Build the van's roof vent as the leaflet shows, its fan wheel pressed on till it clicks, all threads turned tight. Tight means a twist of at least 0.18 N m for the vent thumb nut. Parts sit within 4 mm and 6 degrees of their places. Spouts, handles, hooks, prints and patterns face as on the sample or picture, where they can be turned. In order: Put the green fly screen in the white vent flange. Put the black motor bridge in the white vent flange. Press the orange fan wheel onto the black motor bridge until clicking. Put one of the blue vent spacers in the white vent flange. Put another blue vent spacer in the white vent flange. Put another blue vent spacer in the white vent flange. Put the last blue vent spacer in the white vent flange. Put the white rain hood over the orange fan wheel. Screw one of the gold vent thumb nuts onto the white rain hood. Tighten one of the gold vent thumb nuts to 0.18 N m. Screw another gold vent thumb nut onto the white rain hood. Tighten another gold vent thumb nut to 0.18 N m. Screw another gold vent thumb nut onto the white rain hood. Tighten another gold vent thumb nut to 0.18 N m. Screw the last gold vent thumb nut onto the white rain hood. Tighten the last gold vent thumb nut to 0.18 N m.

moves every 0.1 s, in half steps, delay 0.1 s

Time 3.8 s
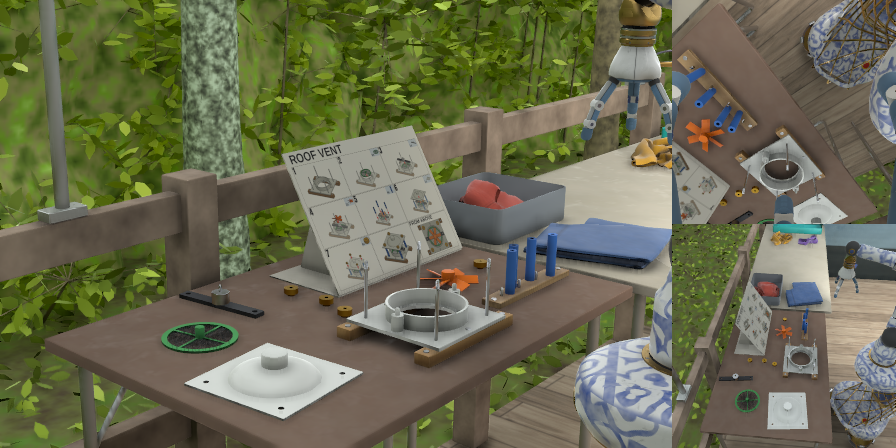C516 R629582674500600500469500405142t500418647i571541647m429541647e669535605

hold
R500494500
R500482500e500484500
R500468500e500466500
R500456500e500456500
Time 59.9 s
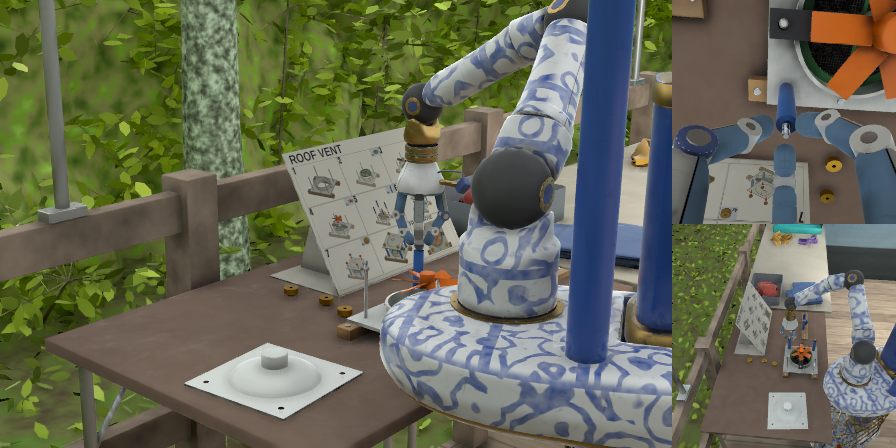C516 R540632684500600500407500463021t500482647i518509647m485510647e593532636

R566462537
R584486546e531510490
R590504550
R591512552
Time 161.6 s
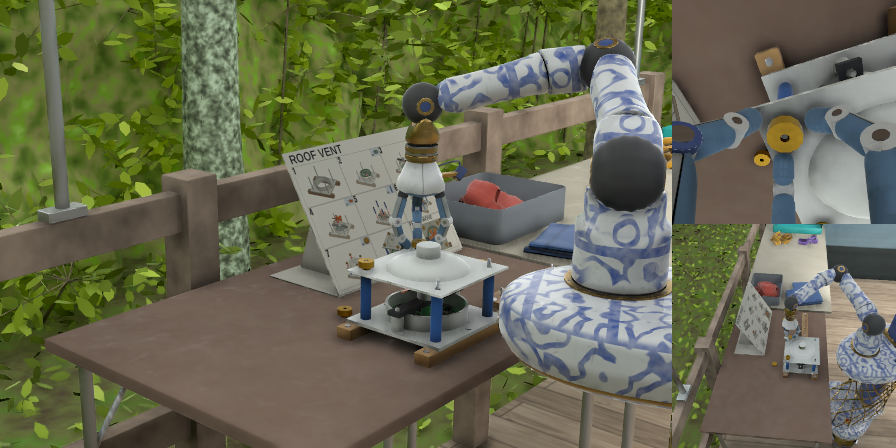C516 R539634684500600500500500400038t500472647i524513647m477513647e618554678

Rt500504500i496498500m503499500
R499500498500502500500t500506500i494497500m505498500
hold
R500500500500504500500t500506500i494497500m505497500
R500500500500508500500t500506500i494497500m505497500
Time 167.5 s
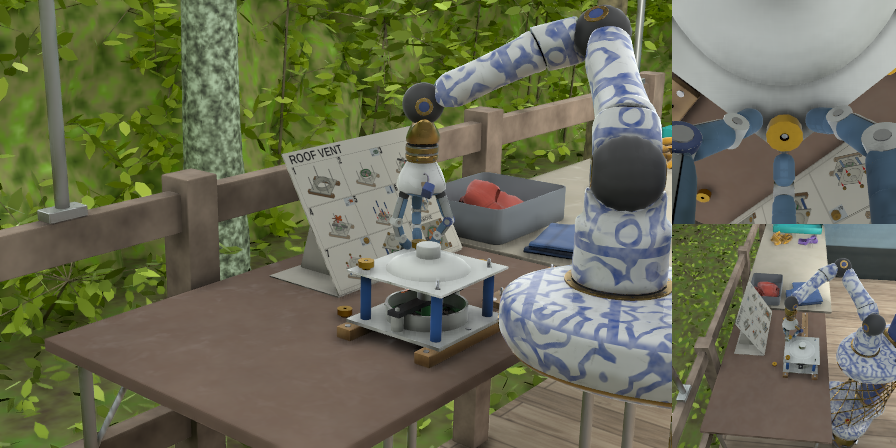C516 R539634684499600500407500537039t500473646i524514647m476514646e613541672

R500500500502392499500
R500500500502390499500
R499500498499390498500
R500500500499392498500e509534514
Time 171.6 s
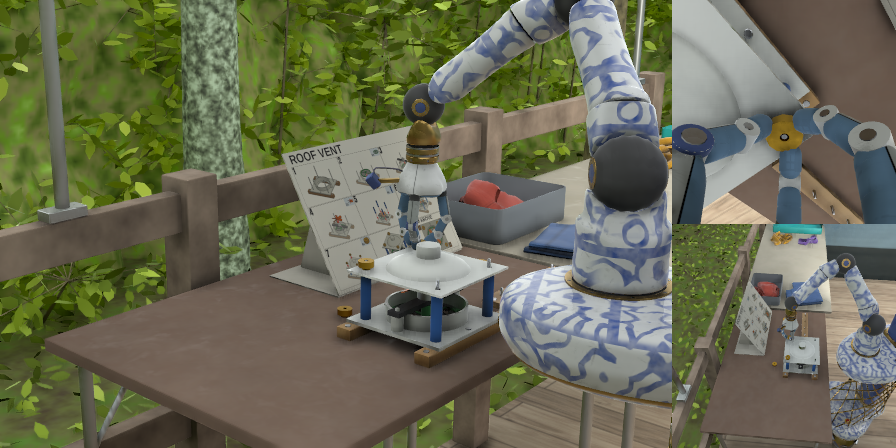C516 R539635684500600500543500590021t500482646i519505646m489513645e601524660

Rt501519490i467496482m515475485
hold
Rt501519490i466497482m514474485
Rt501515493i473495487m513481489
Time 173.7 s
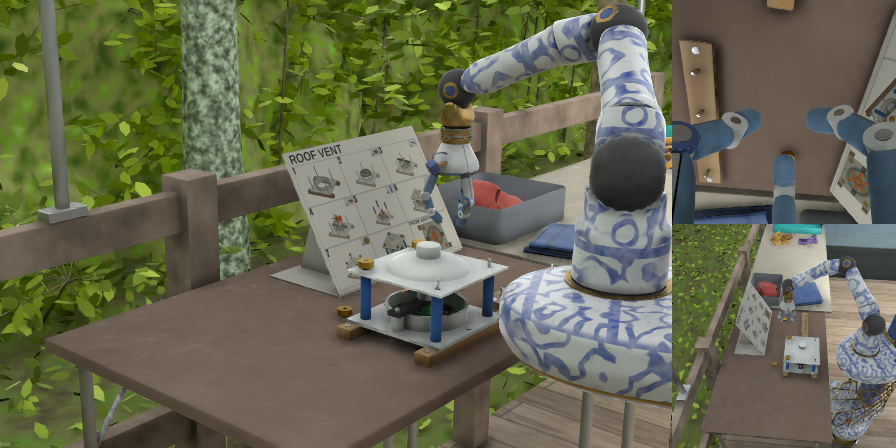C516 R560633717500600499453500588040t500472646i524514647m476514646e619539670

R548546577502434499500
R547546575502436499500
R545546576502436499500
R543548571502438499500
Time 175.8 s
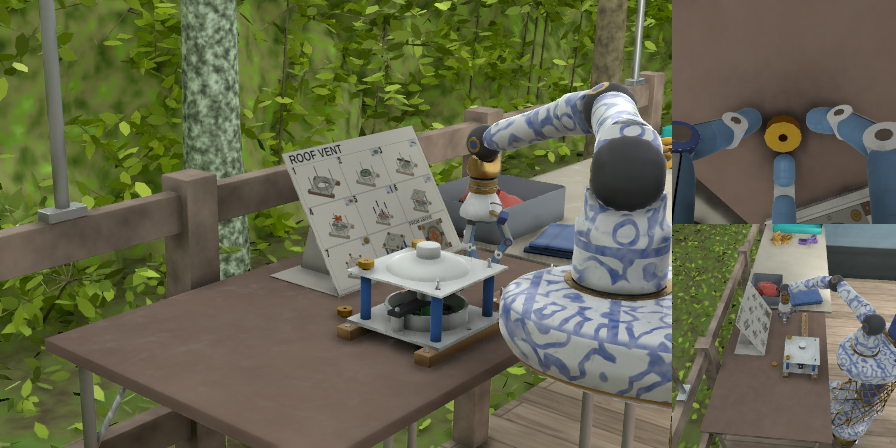C516 R578664745500600500402500520040t500472646i524514647m476514646e622574682

Rt500504500i496498500m504498500
hold
Rt500504500i496498500m504497500
Rt500504500i496498500m504497500
Rt500504500i496497500
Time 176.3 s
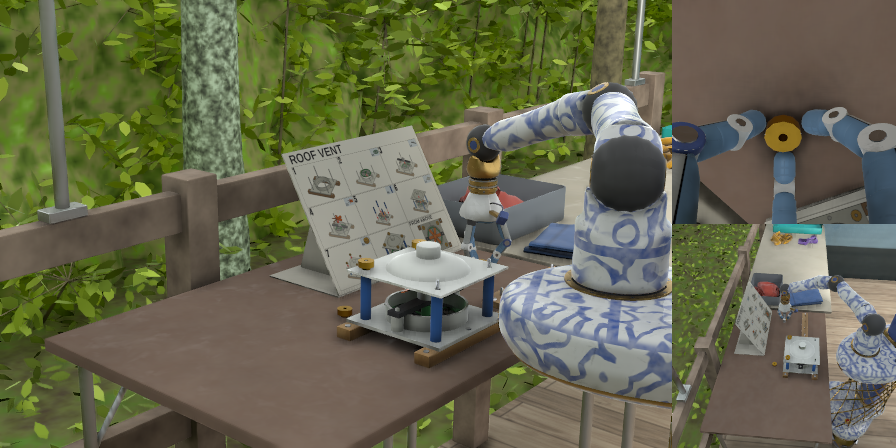C516 R578664745500600500402500520032t500476646i521512647m480512646e622574682

Rt500504500i496497500m504498500
Rt500502500i496497500m504498500
Ri498499499m502499499
Rt500505497i492496496m507496496
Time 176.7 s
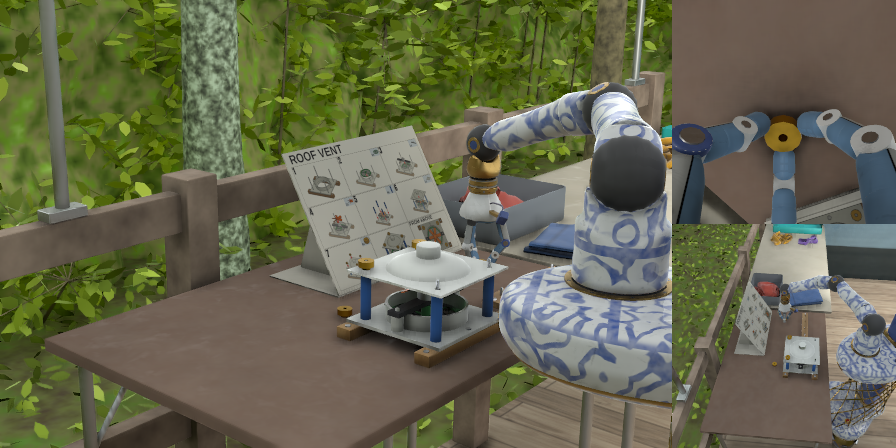C516 R578664745500600500402500520025t500479647i518510647m483510647e622574682

Rt500510496i487493493m512493494
Rt500511495i486492492m513492493
R500496500500498500500t500508497i489493495m510494495
R500478500500492500500t500506497i491495496m508495496
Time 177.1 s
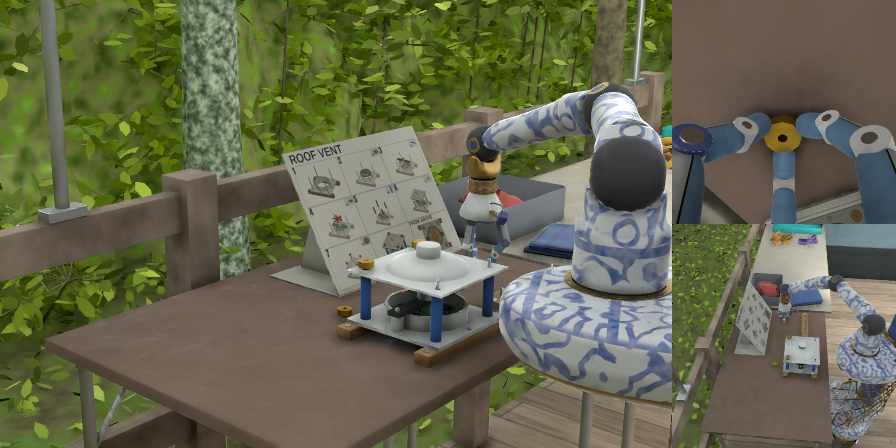C516 R578664745500600500402500520022t500480646i516509646m484509646e622574682

R500460496500484500500
R499448483500468500500
R495444467500450500500
R494446441500434500500t500508497i490494495m510494495
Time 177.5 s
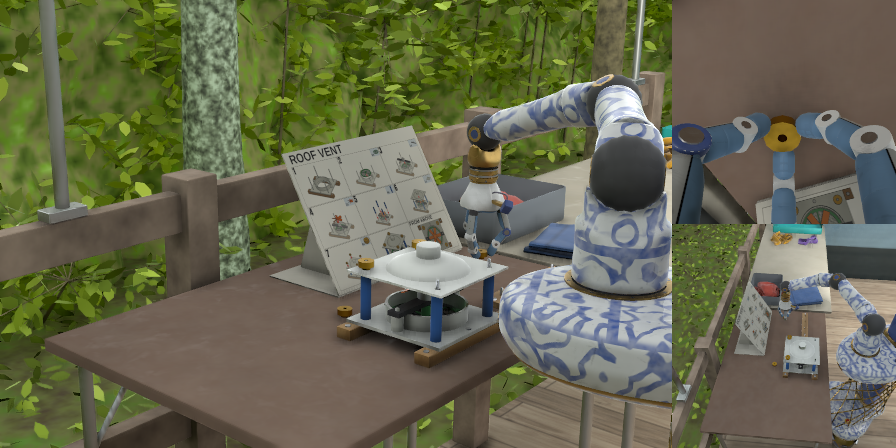C516 R577657743500600500400500506023t500480646i516509646m484509646e624569681

R493452421498424501500t500509496i489493494m511494494
R491458411497420499500t500510496i487492493m512493494
R488462406497418499500
R489464403497418499500
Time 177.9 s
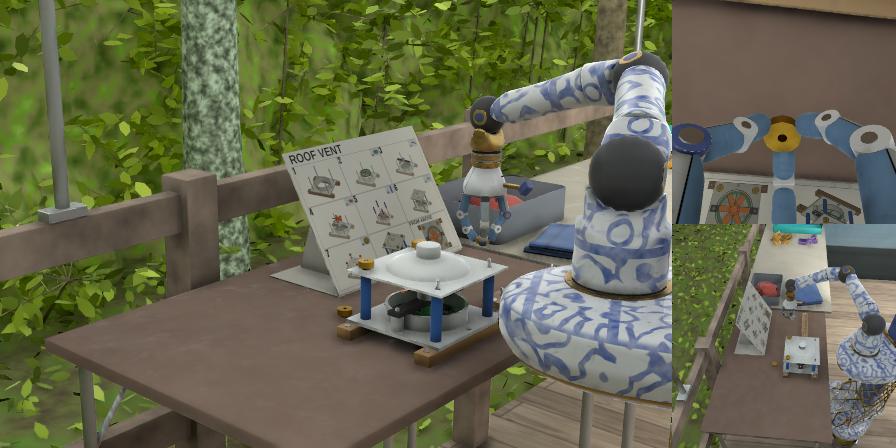C516 R576646728500600501411500454022t500480646i516509646m484509646e633558676

R489464403498418501500
R489464403498416501500
R489464403497416499500
R489464403497418499500
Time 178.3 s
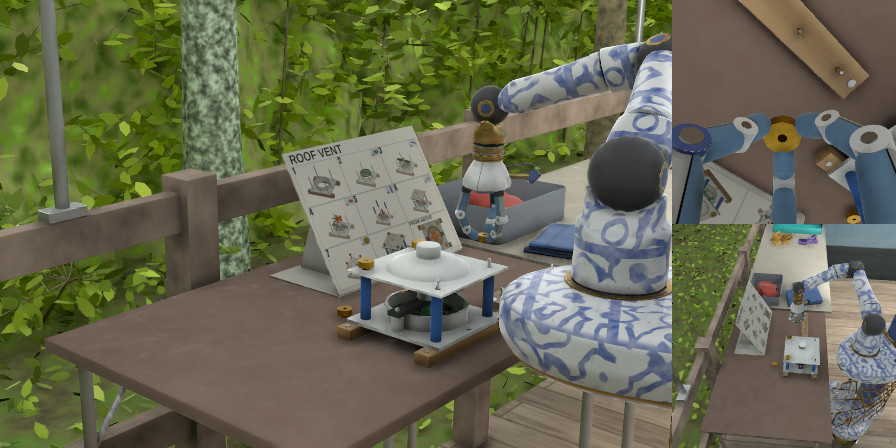C516 R573638707500600501456501410022t500480646i516509646m484509646e641551669

R487464404497418499500
R487464404497418499500
R487466404496418500500
R489468403496418502500
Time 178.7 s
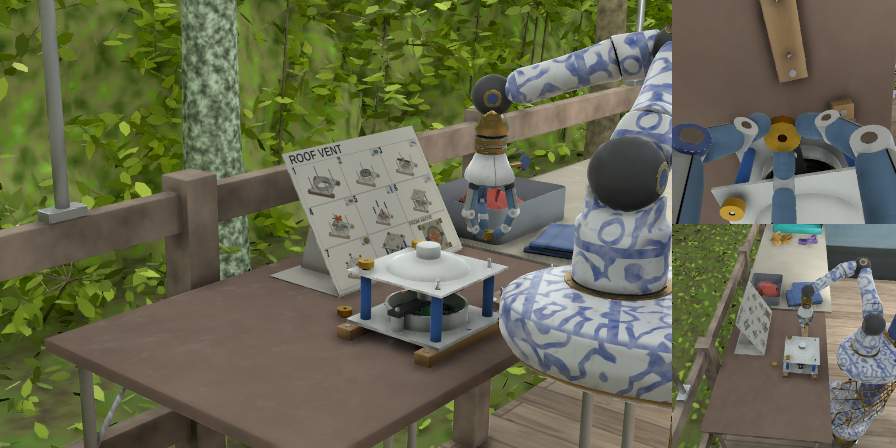C516 R570630686500600501517501401022t500480646i516509646m484509646e645545664

R490470405498420501500e508504494
R489478412497426499500e504508503
R489488426497436499500e497510508
R492506451498458501500
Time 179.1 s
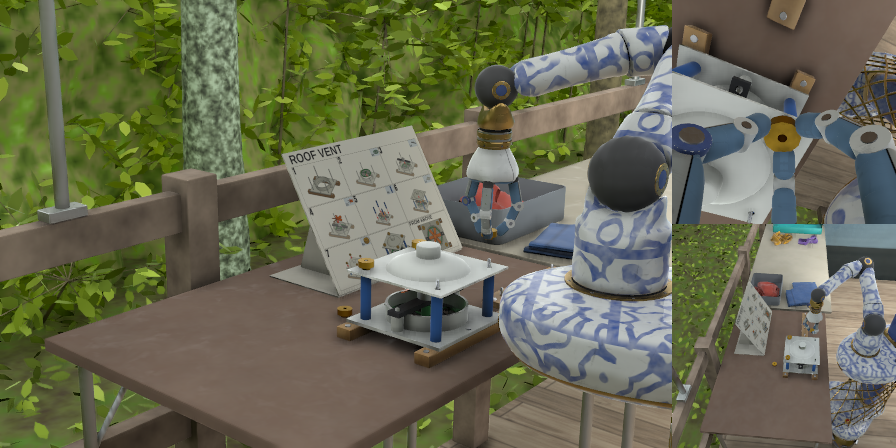C516 R568624665500600501569501428022t500480646i516509646m484509646e648545662

R495520476498476501500
R498516492
Rm511492494
R500500500498500501500t500508497i490494495m509493495
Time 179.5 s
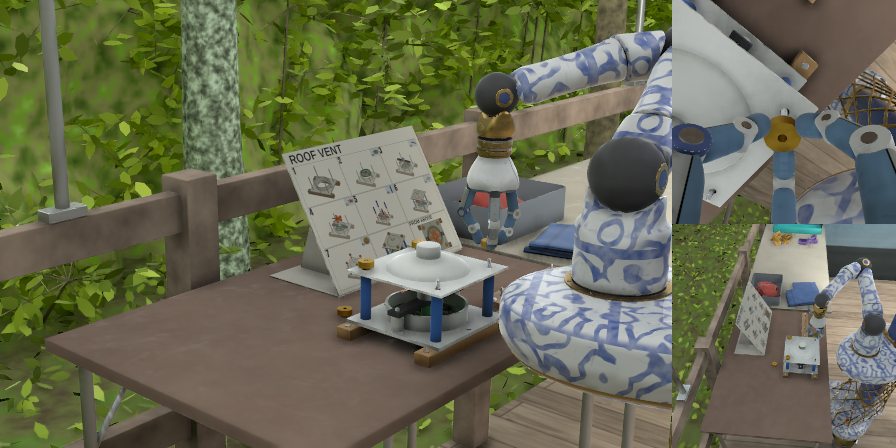C516 R567626659500600501584501445022t500480646i516509646m484509646e646547664

Rt500507497i492495496m507494496
hold
hold
hold
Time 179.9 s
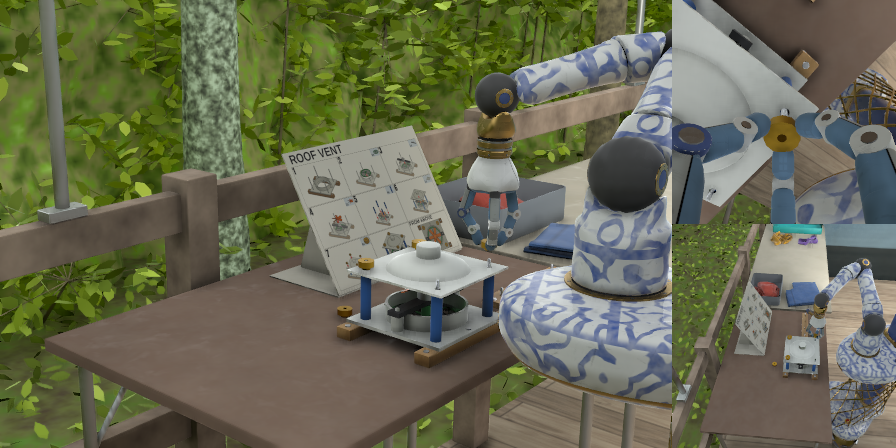C516 R567627658499600500584501445023t500480646i516509646m483509646e647547664

R501506497503500501500
R503514496
R504518498503500501500
R500518500
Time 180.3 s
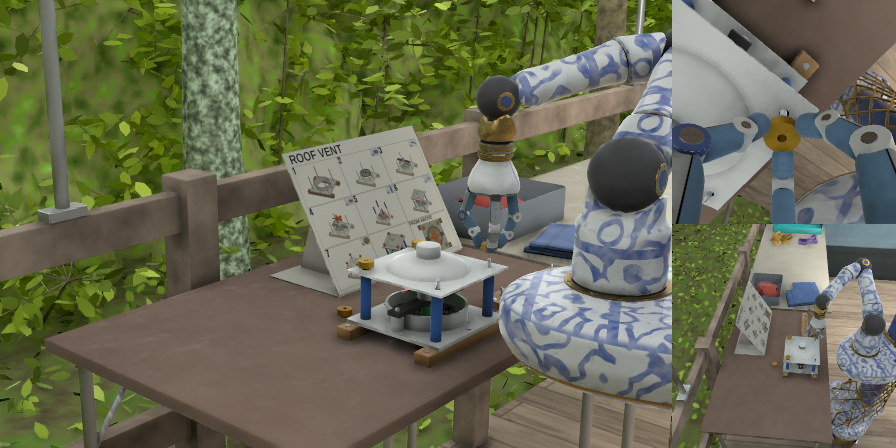C516 R567628658499600501584502445023t500480646i516509646m483509646e647547664

R500514500
R500510500
R500506500
R500502500
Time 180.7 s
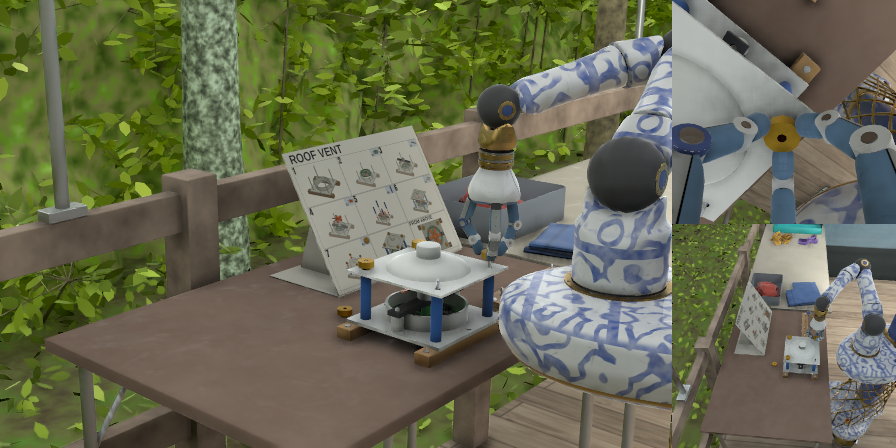C516 R568631658499600502584502445023t500480646i516509646m483509646e646548665

hold
hold
R500502500500504500500
R500506500500510500500
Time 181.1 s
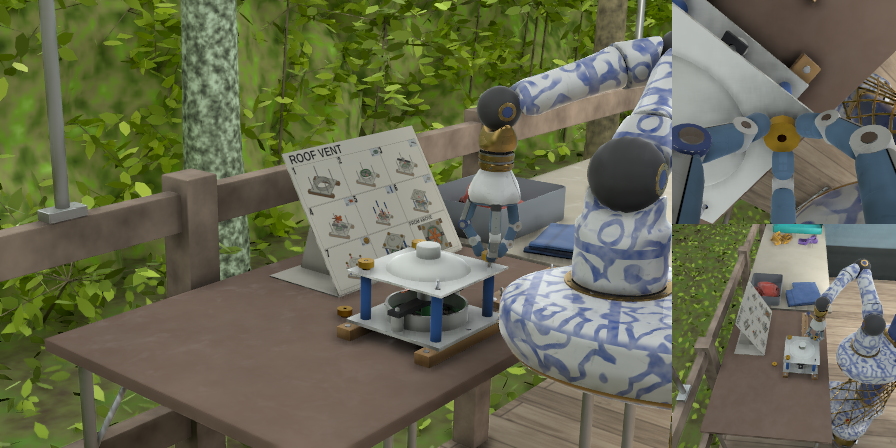C516 R568632658498600502583502445023t500480646i516509646m483509646e646548665

R500508500500520500500
R500506500500534500500e498496501
R500504500498556501500
R500500500499576503500
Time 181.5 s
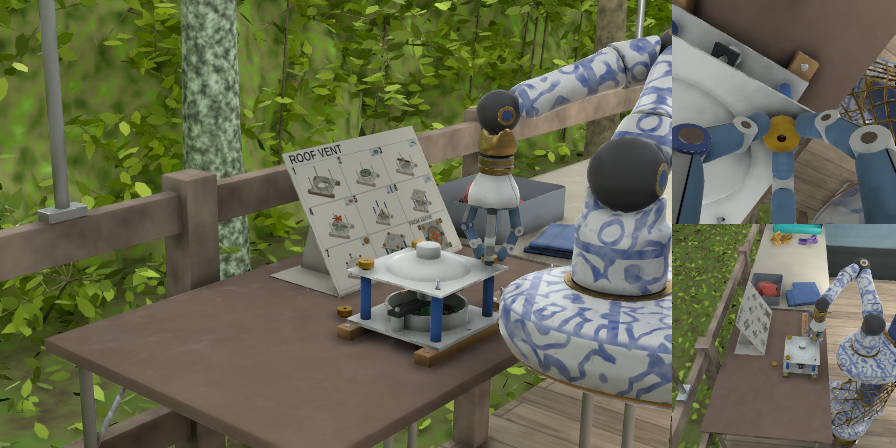C516 R568633658499600502570502429023t500480646i516509646m483509646e646548665

R500500500499590503500e491470486
R500500500498600501500t500509496i490494495m510494495
R500500500498606501500t500510496i489493495m511493495e486464485
R500500500498608501500i489492494m512492494
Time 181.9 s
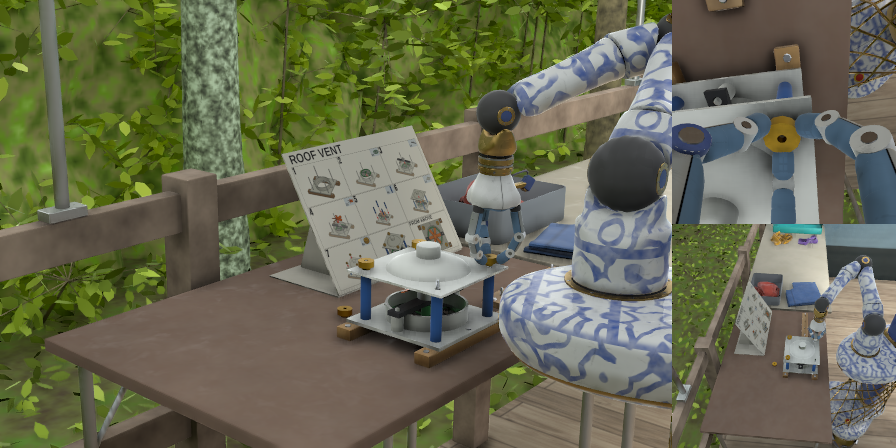C516 R567633658499600501507501400023t500480646i516509646m483509646e644541663

R501500502498608501500t500510496
R501500502498606501500e482462480
R501500502499606503500i488492494
R501500502499606503500
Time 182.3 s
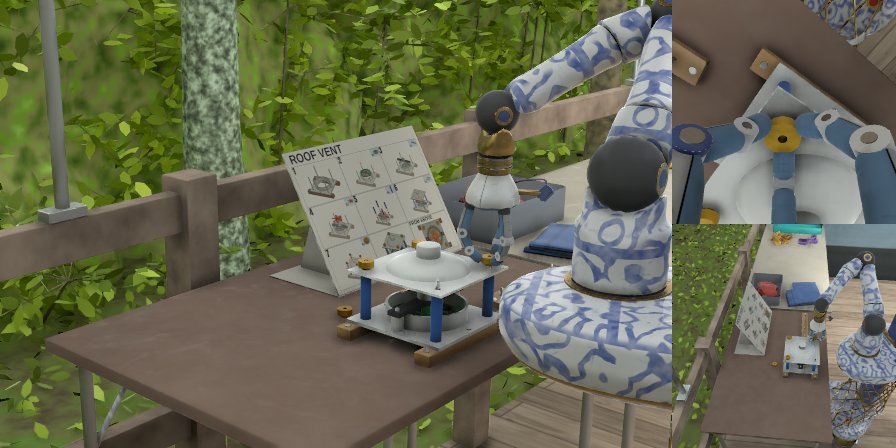C516 R567634658499600501433500426022t500481646i516509646m483510646e640533658

R501500502498606501500e475462474
R501500502498606501500
R503500501498608501500
R503500501500606500500
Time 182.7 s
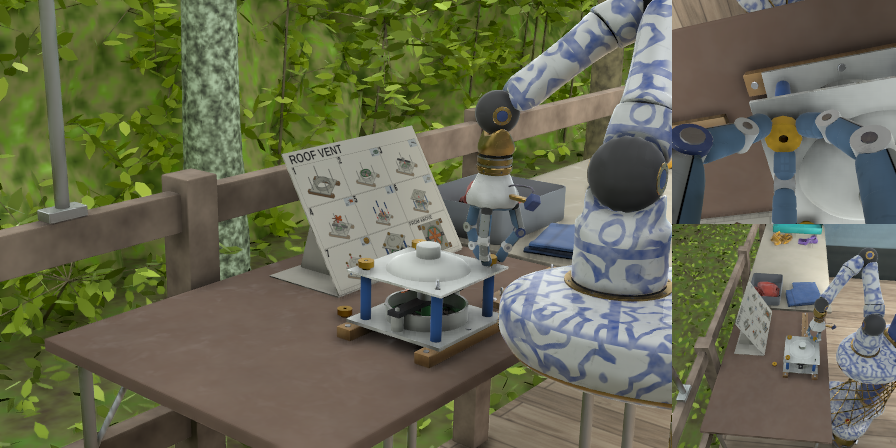C516 R567634658499600501400499498022t500481646i517509646m484510646e634524653

R501500502500606500500e464464471
R503500501498606501500
R503500501498606501500
R502500499500606500500
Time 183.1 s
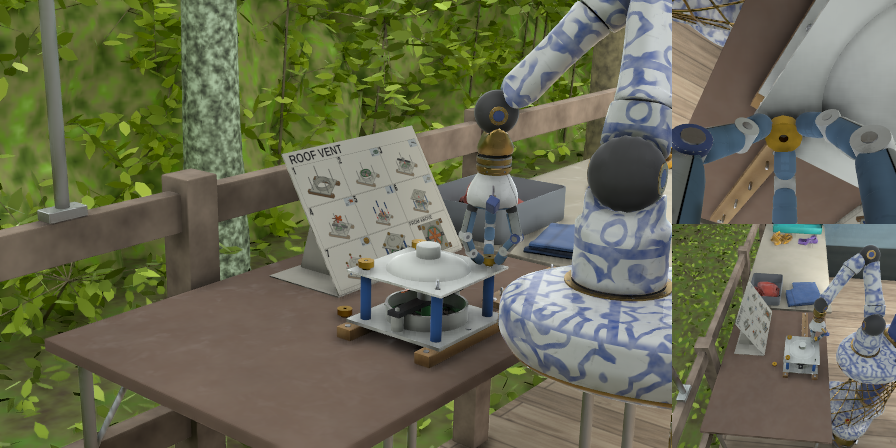C516 R567634658499600500429499571022t500481646i517509646m484510646e626516646

R502500499500606500500i486493493m510490494
R502500499499606503500
R502500499499608503500
R502500499498606501500
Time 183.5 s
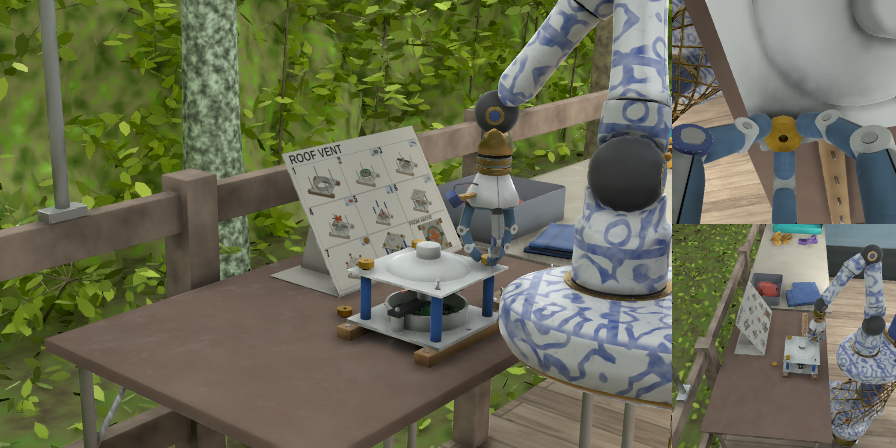C516 R567634658499600501502500600022t500481646i517509646m484510646e617509638

R500500500499606498500
R500500500500608500500
R500498500500608500500
R499498498500606500500
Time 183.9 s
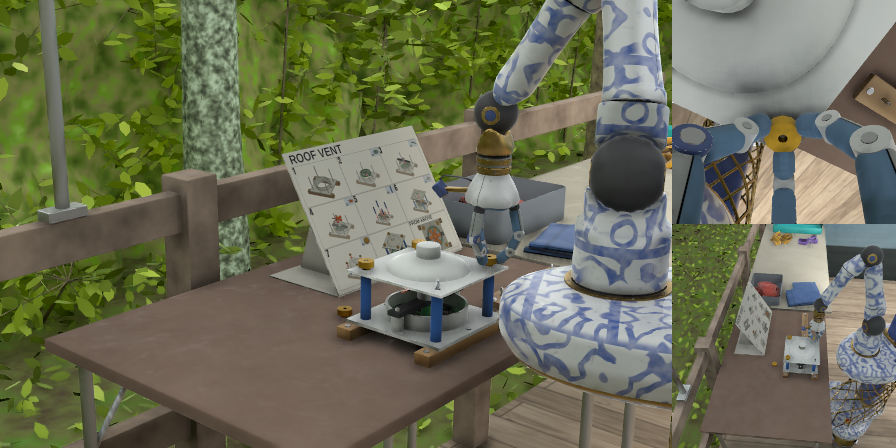C516 R567634658500600500574500567022t500481646i516509646m484509646e609506633

R499500498500606500500e485496492
R500500500500600500500
R498500501500562500500
R497498499500522500500
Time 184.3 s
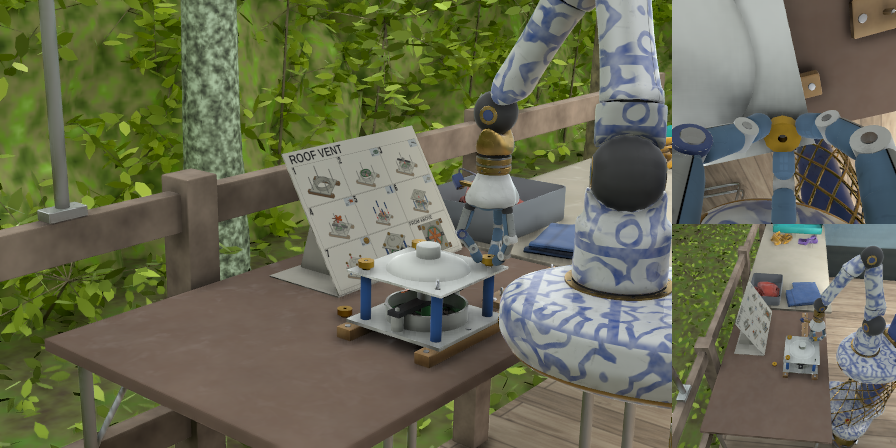C516 R567634658500600500600500499022t500481646i516509646m483509646e606505630

hold
hold
R497500499500496500500t500507497i490494495m509493495
Rt500502499i497498499m503498499
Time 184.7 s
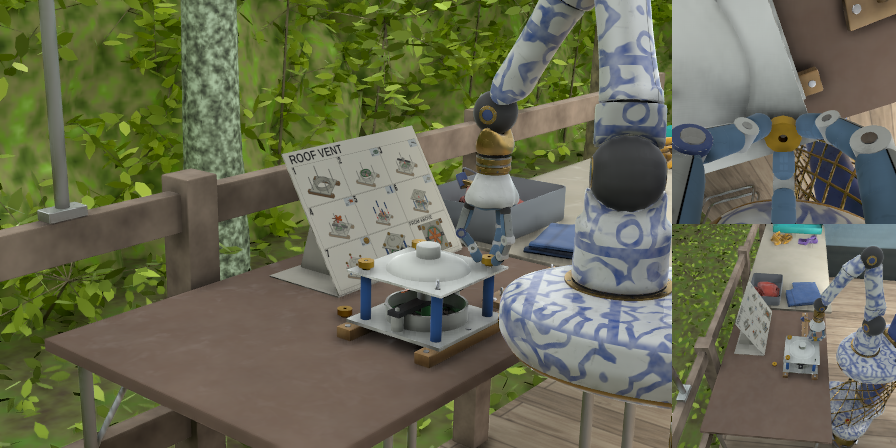C516 R567634658500600500600500495022t500481646i516510646m483509646e605505630

R498500501500492500500t500499500i501500500m499500500
R500500500500482500500t500498500i501500500m499500500
R500500500500462500500t500498500i501500500m499500500
R499500498500442500500t500498500i502501500m498501500
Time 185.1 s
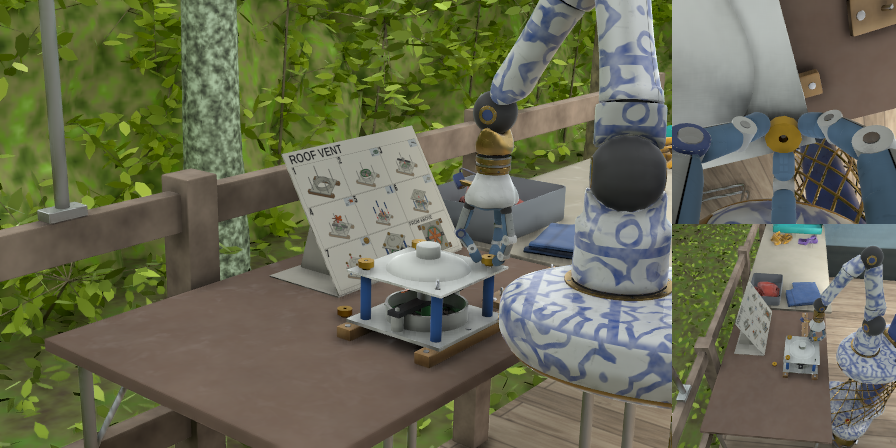C516 R567634658500600500600500505026t500479646i518511647m482510646e605505630

R500500500500422500500t500495500i505503500m495503500
R500500500500406500500m495503500
R500500500500400500500i504502500m497503500
R500500500500398500500
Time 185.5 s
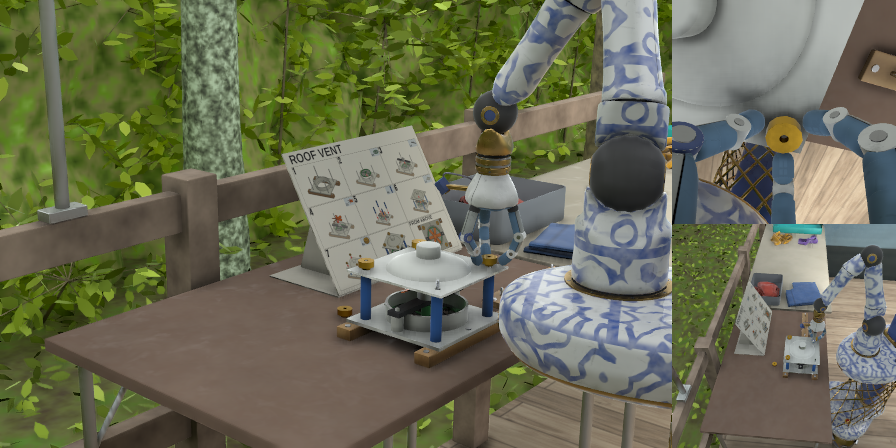C516 R567634658500600500578500563036t500474646i522513647m477512646e609506633

R500500500500400500500e528514522
R500500500500400500500
R502500499499400498500t500499501
R501500502499400498500
